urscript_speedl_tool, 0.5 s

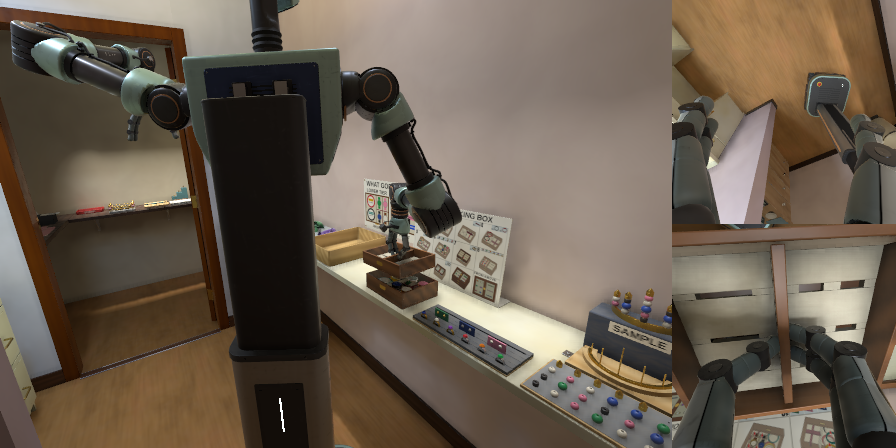R 210 423 1089, -3 100 6, -50 -6 86, 3, tips 0 -10 145, 12 10 147, -12 10 146. L -623 -43 1108, 0 100 0, 100 0 -2, 126, tips 0 75 145, 12 -74 147, -12 -74 147. Base. Camera 569, -1 26 97, 100 5 0

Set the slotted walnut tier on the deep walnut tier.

speedl(in_tool([-0.003, -0.030, 0.049, 0.00, 0.00, 0.00]), a=5) # right
rq_move(255) # right
set_thumb([0.000, 0.000, 0.000]) # right
set_index([0.000, 0.000, 0.000]) # right
set_middle([0.000, 0.000, 0.000]) # right
speedl(in_tool([0.001, 0.000, 0.000, 0.00, 0.00, 0.00]), a=5) # left
rq_move(0) # left
set_thumb([0.000, 0.000, 0.000]) # left
set_index([0.000, 0.000, 0.000]) # left
set_middle([0.000, 0.000, 0.000]) # left
set_base([0.000, 0.000, 0.000])
